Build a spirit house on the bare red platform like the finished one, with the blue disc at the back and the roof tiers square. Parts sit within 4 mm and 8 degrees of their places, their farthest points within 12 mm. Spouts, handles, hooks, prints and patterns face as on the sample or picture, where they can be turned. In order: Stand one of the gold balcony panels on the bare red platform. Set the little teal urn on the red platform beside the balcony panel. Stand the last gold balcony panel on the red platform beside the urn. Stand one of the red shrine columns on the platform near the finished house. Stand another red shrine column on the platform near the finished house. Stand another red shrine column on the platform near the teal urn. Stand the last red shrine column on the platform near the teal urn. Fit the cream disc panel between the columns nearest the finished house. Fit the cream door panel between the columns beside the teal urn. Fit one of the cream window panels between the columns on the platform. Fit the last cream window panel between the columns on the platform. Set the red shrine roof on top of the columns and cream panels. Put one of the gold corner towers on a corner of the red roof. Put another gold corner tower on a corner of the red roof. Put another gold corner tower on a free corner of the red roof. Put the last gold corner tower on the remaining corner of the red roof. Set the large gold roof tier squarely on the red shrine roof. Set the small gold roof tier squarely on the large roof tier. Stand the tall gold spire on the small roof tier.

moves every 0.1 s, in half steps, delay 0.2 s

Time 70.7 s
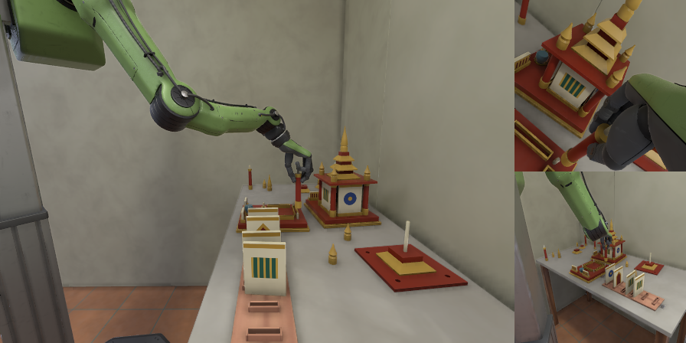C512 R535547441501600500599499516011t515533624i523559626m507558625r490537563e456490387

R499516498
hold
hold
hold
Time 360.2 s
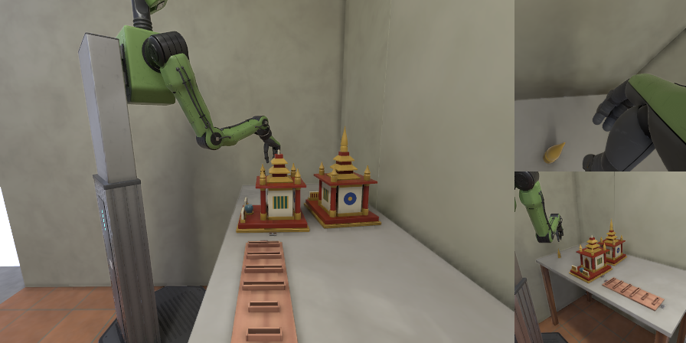C512 R519552559498600499569502573040t515520624i524574625m506574625r490540566e452513491

R493538507502498499500
R497520502
hold
hold
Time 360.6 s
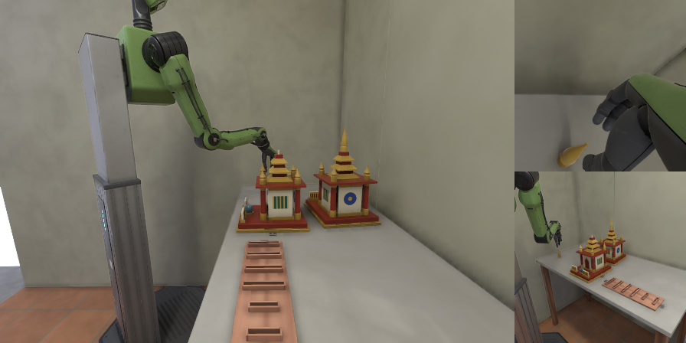C512 R517562562500600500566500575040t515520624i524574625m506574625r490540566e451513491

hold
R500518500
R501538502
R503548500
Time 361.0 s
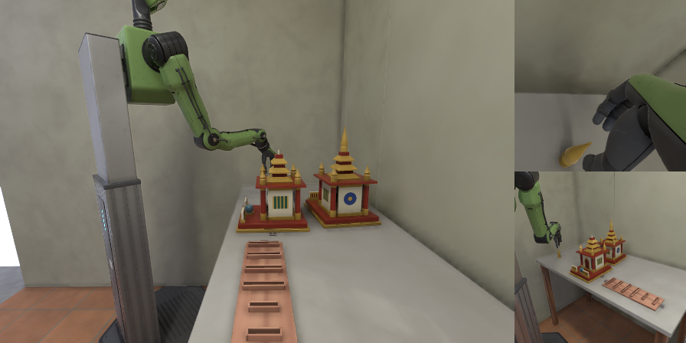C512 R517563562500600500566500575040t515520624i524574625m506574625r490540566e451513491

R503550500500502500500
R500552500
R500550500
R500540500
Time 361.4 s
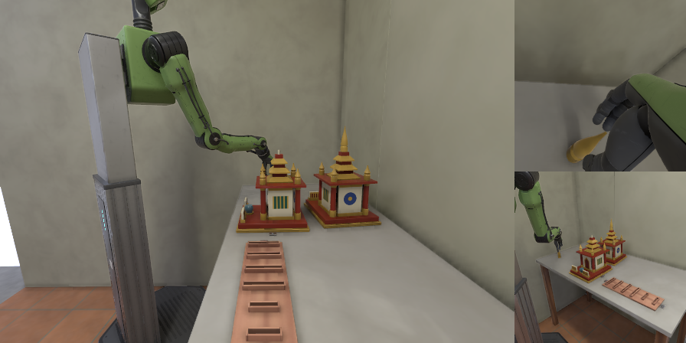C512 R517575562500600500567500575040t515520624i524574625m506574625r490540566e452513492

R500530500
R500526500
R500522500
R500512500
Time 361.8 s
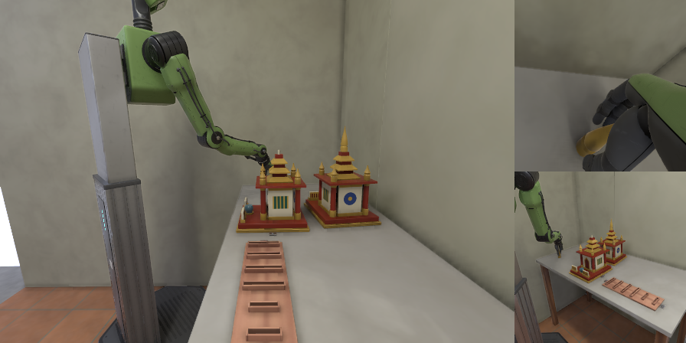C512 R517582562500600500567500574040t515520624i524574625m506574625r490540566e454512493

hold
hold
Rt500504500i500496500m500496500
R500500500500500500500t500512500i500488500m500488500
hold
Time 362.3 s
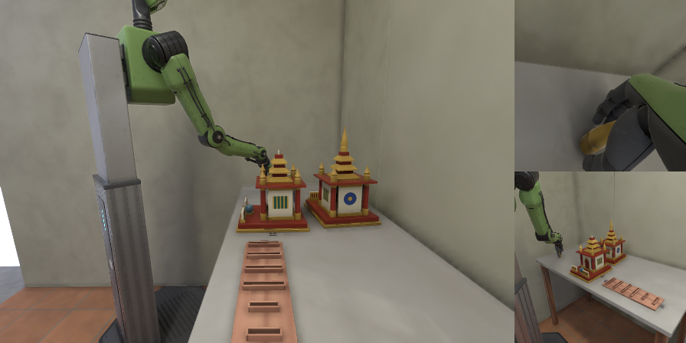C512 R517584562500600500567500574039t515520624i524574625m506573625r490540566e455511494

Rt500505500i500495500m500496500
Rt500504499i500498499m500498499r500500499
Rt501509497i499496498m500496498r500500497
Rt501513496i499494498m500494498
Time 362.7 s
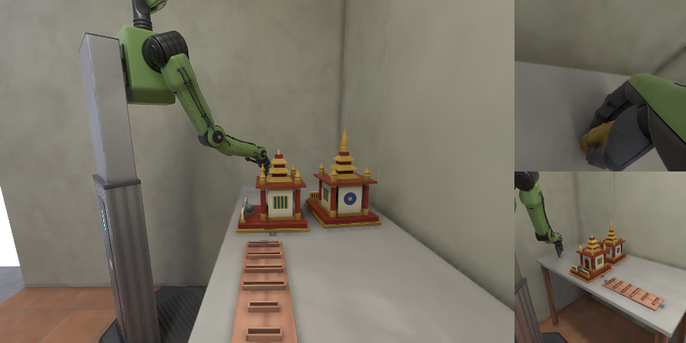C512 R517584562500600500567500574020t515529624i524564625m506564625r490540566e455511494

Rr500500497
Ri499494499r500500497
Rm499494498
Ri499493498r500500497
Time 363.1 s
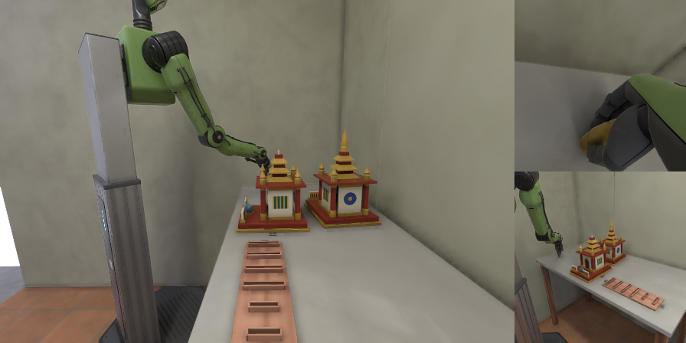C512 R517584562500600500567500574017t515532623i524564625m507563625r490540562e455511494

R500498500r500501497
R500486500
R500470500
R502450499r500501498
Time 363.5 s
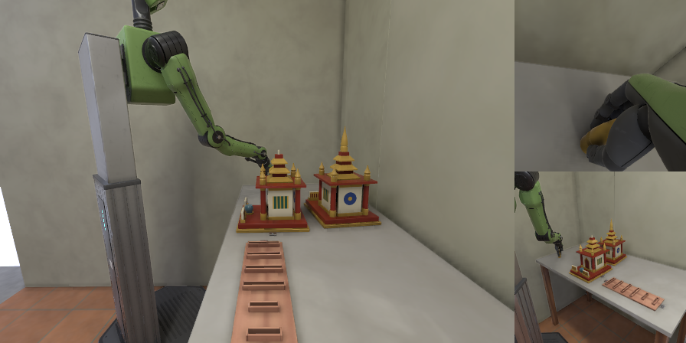C512 R517583562500600500567500574017t515532623i523563625m506562625r490541558e454512493

R502432496
R505416494500502500500
R509406489500504500500
R510406483500506500500r500501499
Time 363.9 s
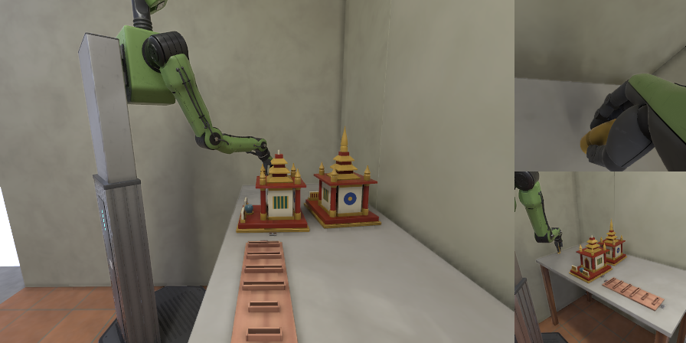C512 R518568562500600500567500574016t515532623i523563625m506562625r490542556e452513491

R512406482501508502500
R515406480501508502500
R515404477502510499500
R516408474503512500500
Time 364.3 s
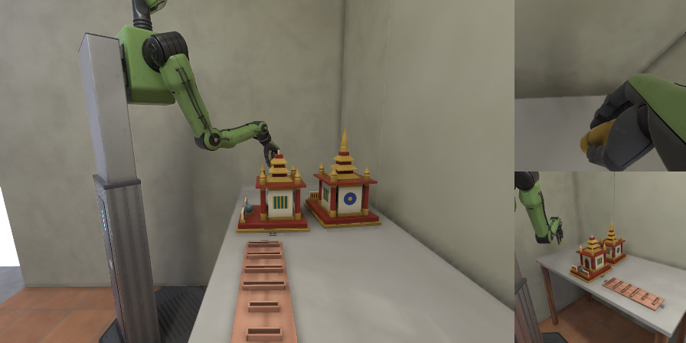C512 R521545557500600502572499570016t515532623i523563625m506562625r490543556e453513489

R516408471503514500500
R516408471503514500500
R516412471503516500500
R516422474503516500500
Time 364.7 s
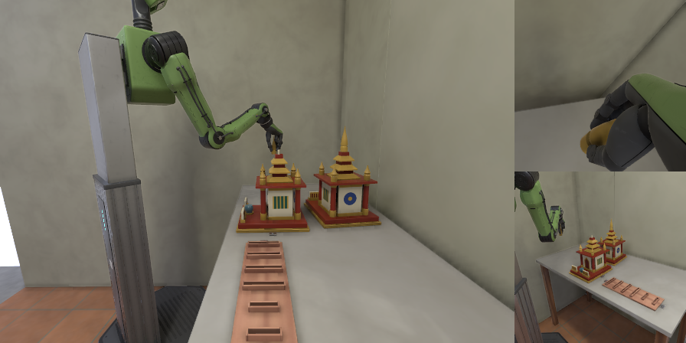C512 R524527551500600504578497563016t515532623i523563625m506562625r490543556e458512488

R514434478503514500500
R510450483503510500500
R508466487500508500500
R505482494500504500500t500511497
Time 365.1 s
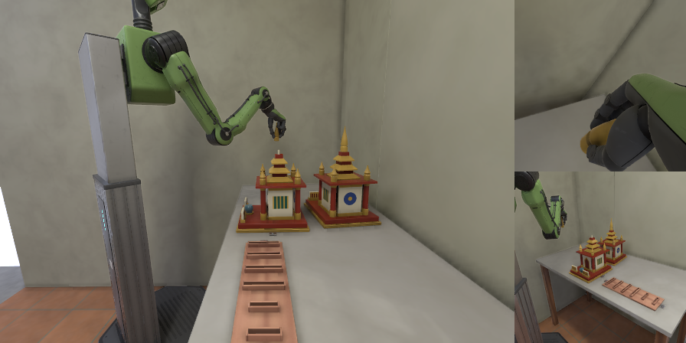C512 R527512547501600507584496554016t515532623i523563625m506562625r490543556e465509488

hold
hold
B500500499
B497500492
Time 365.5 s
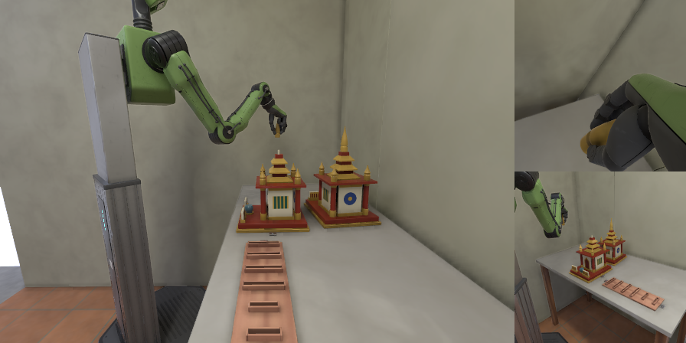C512 R528510546501600507585496553016t515531623i523563625m506562625r490543556e466508488

B493500479
R498500497 B488500464
B484501451
R497498495 B480501441
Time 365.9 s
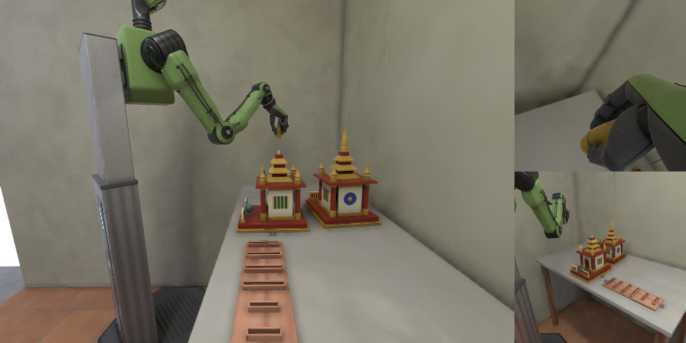C512 R529510536501600506588496548016t515531623i523563625m506562625r490543556e465508482

R498498497 B478501434
R499498498 B476502429
B476502427
B477502431
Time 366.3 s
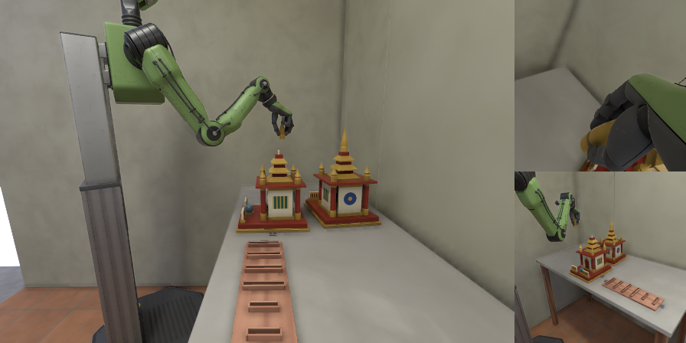C512 R529510501502600506596496529016t515531623i523563625m506562625r490543556e455508461

B479501438
B481501445
B484501455
B489501467
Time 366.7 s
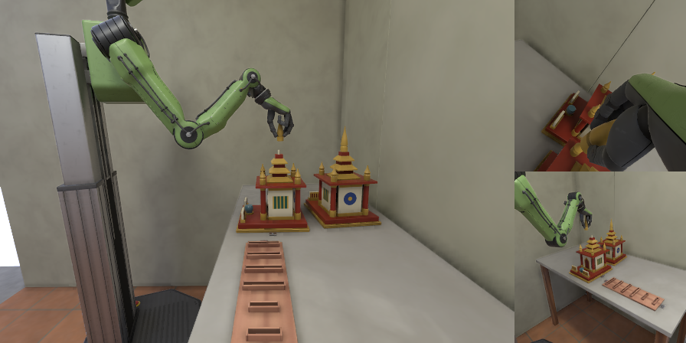C512 R522510467504600506599496510016t514531623i523563625m506562625r490543556e442508443

R501500502 B494500482
R502502503
R503502505
hold
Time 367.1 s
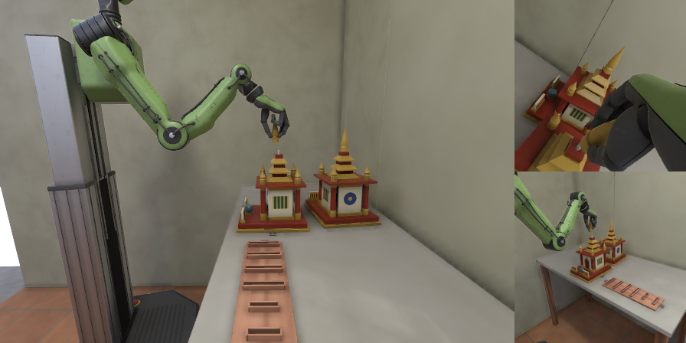C512 R518510456504600505600496504016t514531623i523563625m506562625r490543556e436508437

R500500500
hold
hold
hold
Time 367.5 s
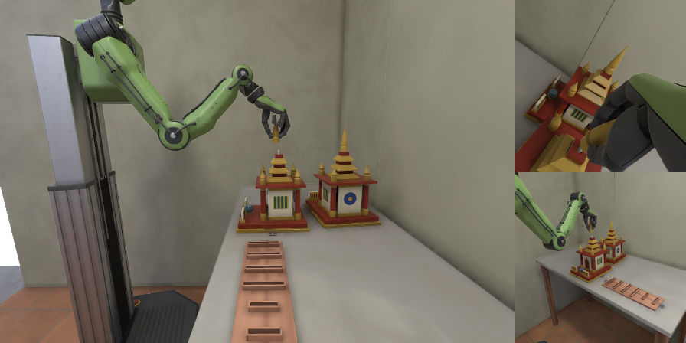C512 R518510457504600505600496504016t514531623i523563625m506562625r490543556e437508437

hold
R508490501496494501500
R514482502492488499500
R512498503492490499500
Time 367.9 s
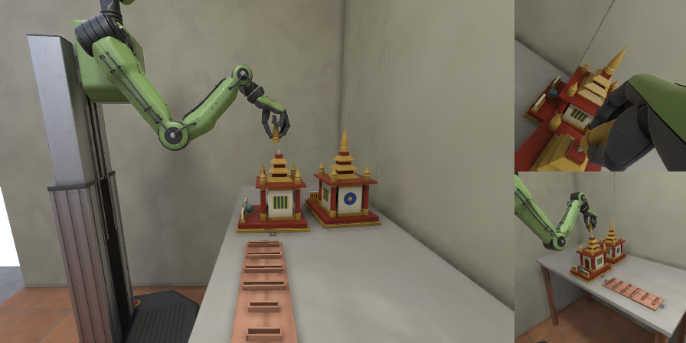C512 R519509457504600504600496505016t514531623i523563625m506562625r490543556e438508438

R507524503496494501500
R504532502
R500528500
R500516500
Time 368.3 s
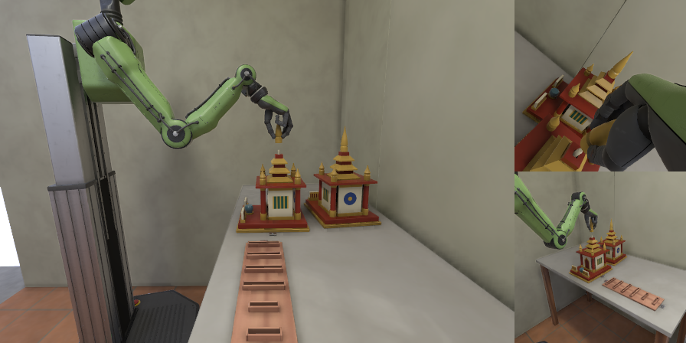C512 R521512457503600500599497511016t514531623i523563625m506562625r490543556e438507438

hold
hold
hold
R498504501499498498500
R498508501
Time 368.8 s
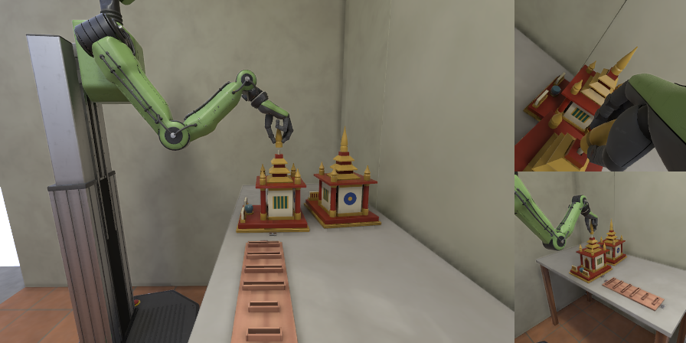C512 R521515457504600501599496511016t514531623i523563625m506562625r490543556e437508438

R498510501
R500510500500498500500
R500510500
R500510500
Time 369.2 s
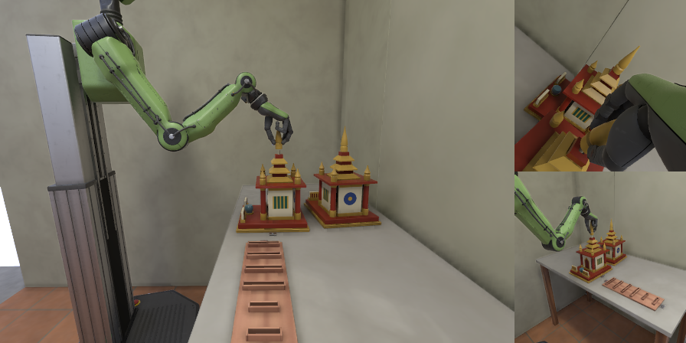C512 R521517457504600500599496512016t514531623i523563625m506562625r490543556e435509438

R500506500500500500500
hold
hold
R499510498
R499516498
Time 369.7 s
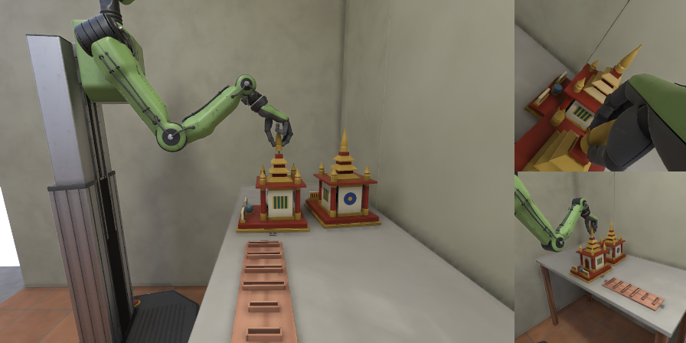C512 R521518457505600500599495512016t514532623i523563625m506562625r490543556e435509438

R499520498
R499522498
R499520498
hold
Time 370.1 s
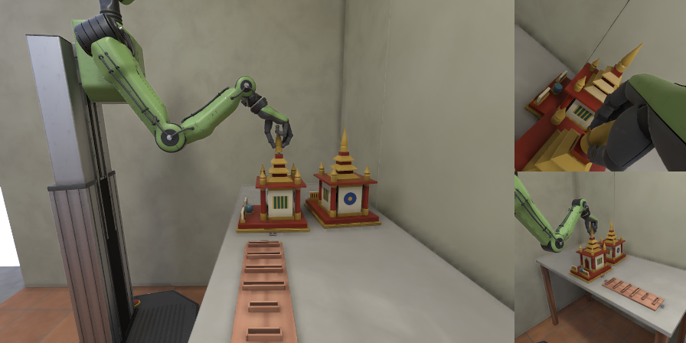C512 R521520457505600500599495512016t514532623i523563625m506562624r490543556e433510437

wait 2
R500504500t500505499i500497500m500497499
R500500500500500500500t500499500i500499500m500499500
Rt500498500i500501500m500501500
Rt500498500i500503500m500503500
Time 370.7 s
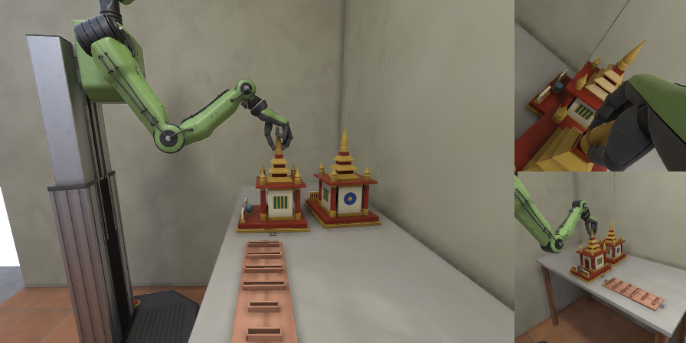C512 R521521457505600500599495512017t514531624i524563625m506563625r490543556e433510437

Rt500497500i500504500m500504500
R500498500t500492500i500509500m500510500r500499502
R502482499t501483500i500517500m500517500r500498506
R501462502t501478501i500521501m500521501r500497507
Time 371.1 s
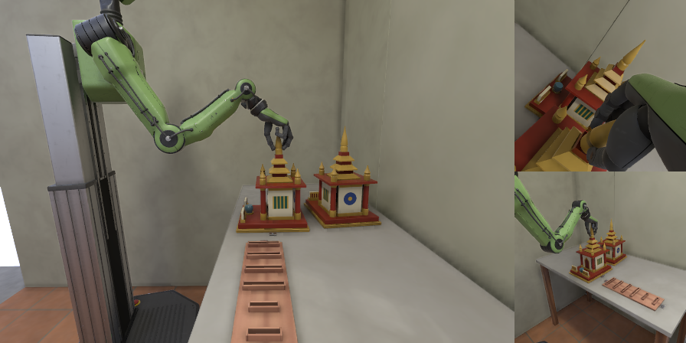C512 R520521457505600500599495512024t514528624i524566625m506566625r490543556e433510437

R500440503i500516500r500498506
R496424505499498496500m500509500r500499505
R487414517498490487500
R475412527498484480500
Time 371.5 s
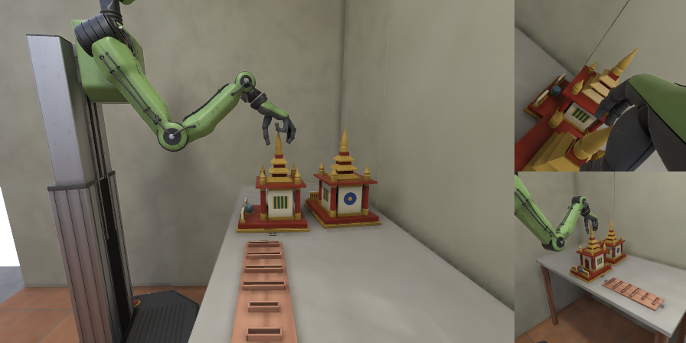C512 R521511457506600500599494513067t515506625i524588626m506587626r490540563e438507439

R470412534500482476500
R471410535500482476500
R473410531501482477500
R475412530501484477500
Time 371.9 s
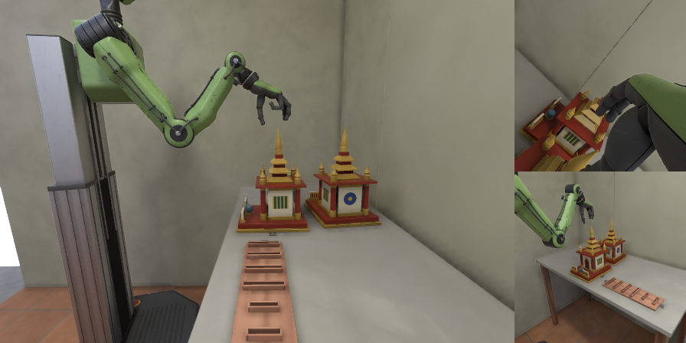C512 R516492463521598501595479524070t515505625i524589625m506590625r490540566e440505445

R475412530502486479500
R474412529502486482500
R473418527502488482500
R476428525501488484500
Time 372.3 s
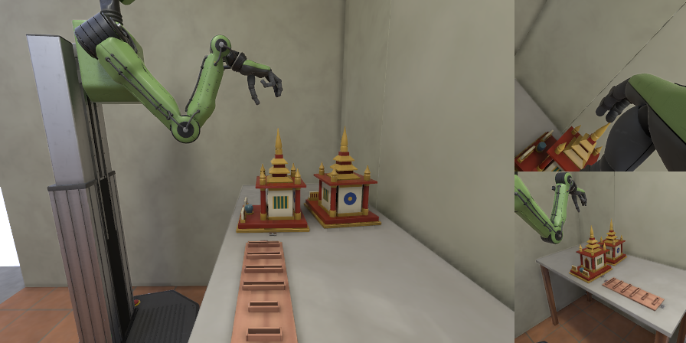C512 R511472470537593505586463535070t515505625i524589625m506590625r490540566e444500453

R480450520502490489500
R486472515503494493500
R493488507502496496500
R498496504
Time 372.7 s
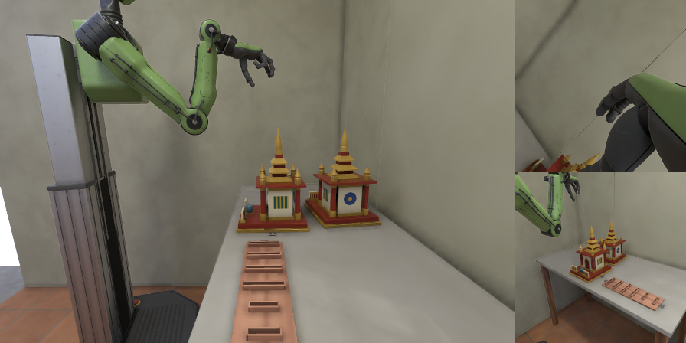C512 R506457475547588510578454541070t515505625i524589625m506590625r490540566e447495459

hold
hold
R496516488499504506500
R490534475499508513500
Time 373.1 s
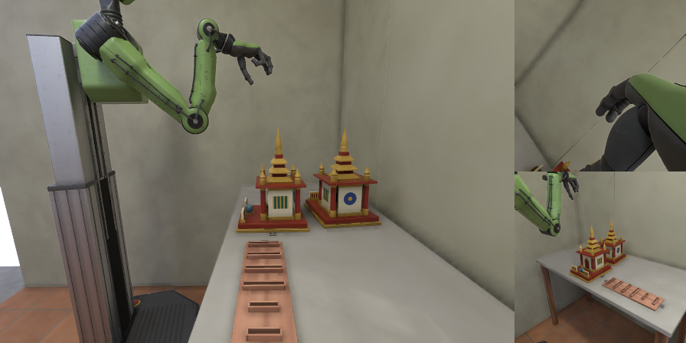C512 R506457475547588510578453541070t515505625i524589625m506590625r490540566e447495460

R484558464498512518500
R480574458498514521500
R476582456496516522500
R470584455496516522500
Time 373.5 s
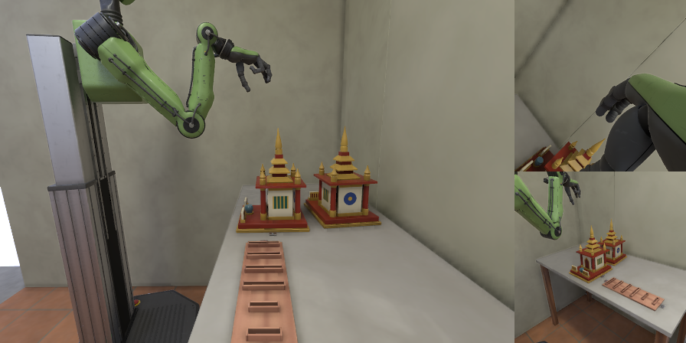C512 R502471467535594505587466534070t515505625i524589625m506590625r490540566e443501453

R467582455496516522500
R466582456495516521500
R463580455494514519500
R460578455492514520500
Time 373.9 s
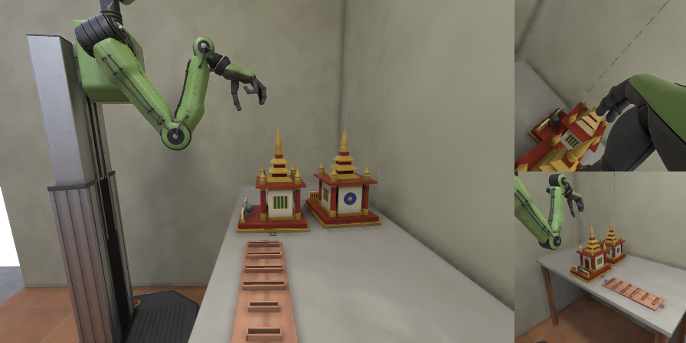C512 R495487458521598500595479525070t515505625i524589625m506590625r490540566e432510442

R456576453492514520500
R453574452492514520500
R452570453491512519500
R449570453490512520500
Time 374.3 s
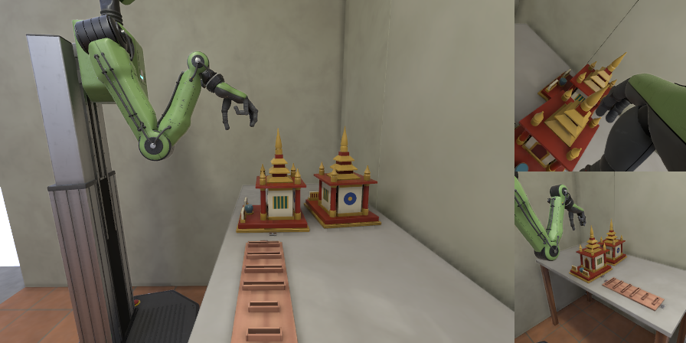C512 R485505448506600493599495515070t515505625i524589625m506590625r490540566e419517430

R445568451490512520500
R442564450488512518500
R442562450488510518500
R439560450488510518500
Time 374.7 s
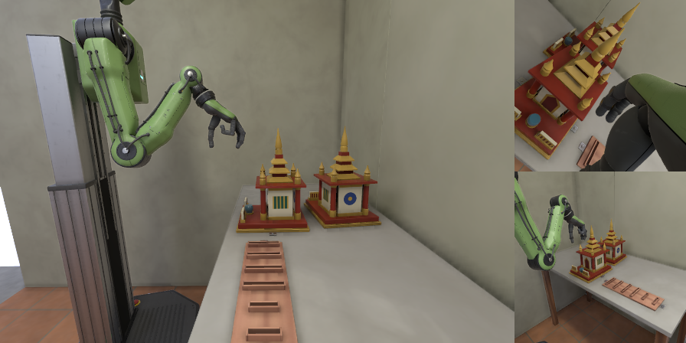C512 R470521435489598484599512505070t515505625i524589625m506590625r490540566e405519418

R437558449487508517500
R437556449487506517500
R437554449487506517500
R437554449487504517500
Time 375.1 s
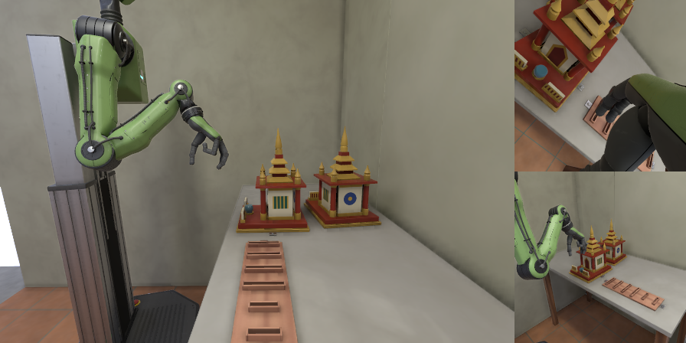C512 R456534424476594476597524498070t515505625i524589625m506590625r490540566e389517406

R439550453487502517500
R448546458489500513500
R463540470493498510500
R474532481
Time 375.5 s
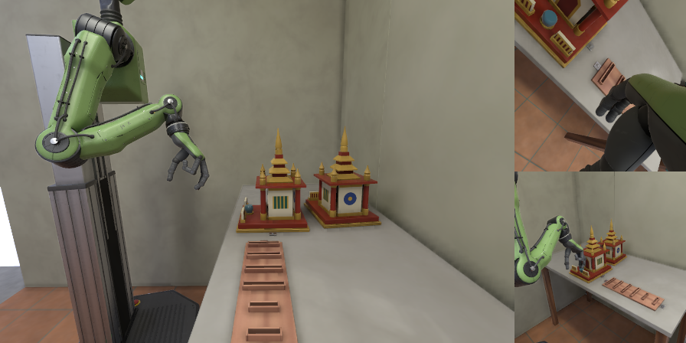C512 R444543415466589469594533494070t515505625i524589625m506590625r490540566e376511396

R489518491498498504500
R496506498498498501500
R501500502
hold
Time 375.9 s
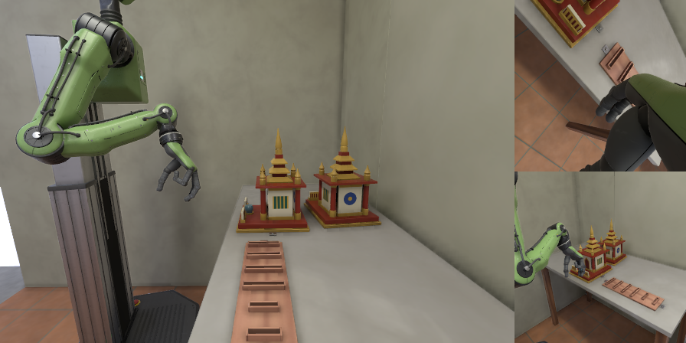C512 R441548412464587467593537495070t515505625i524589625m506590625r490540566e373509393

hold
hold
hold
R501500502500500500500
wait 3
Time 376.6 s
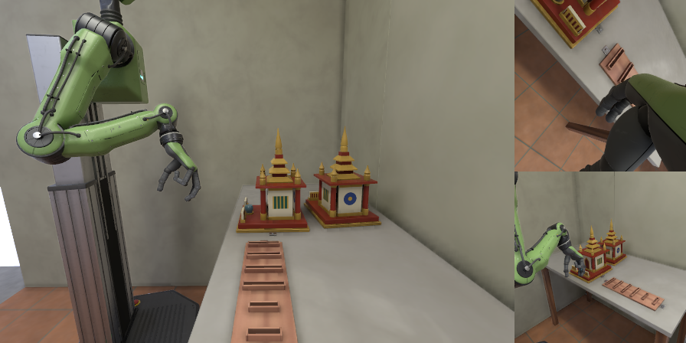C512 R441548412464587467593536495070t515505625i524589625m506590625r490540566e373509394

hold
hold
hold
hold
